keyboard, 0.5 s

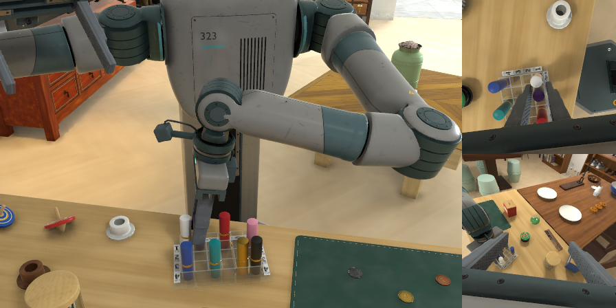R -235 211 577, 48 61 -63, -78 -2 -62, 128. L -59 537 621, -17 99 -2, -12 0 99, 30. Camera 581, 0 51 86, 100 0 0

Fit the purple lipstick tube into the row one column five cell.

L> d2 r71 w2 k3
